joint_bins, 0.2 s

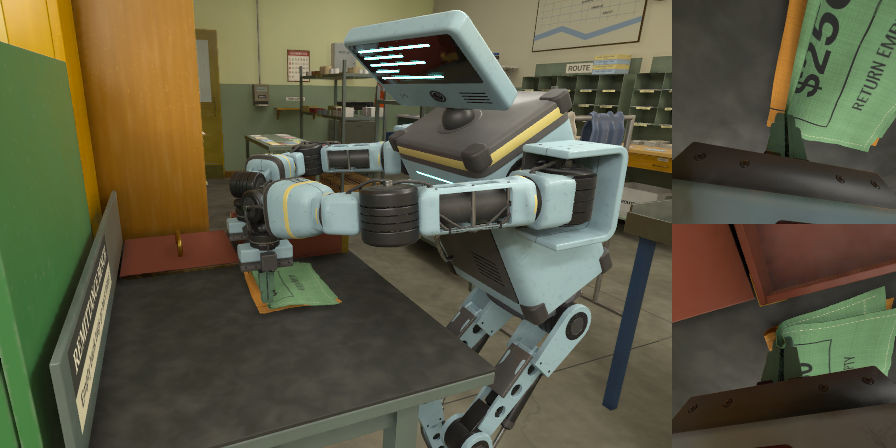R joints 114 44 -90 93 -95 86 -40, 552 -252 33, 0 0 -100, -100 1 0, 3. L joints 117 -1 -96 64 90 -83 -25, 556 -49 31, 0 1 -100, -100 2 0, 2. Torso joints 364. Base. Camera 734 831 468, -34 -89 -29, -93 36 1

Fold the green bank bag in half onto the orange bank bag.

128 128 128 128 128 128 128 92 128 129 128 130 128 128 129 93 128 128 128 128
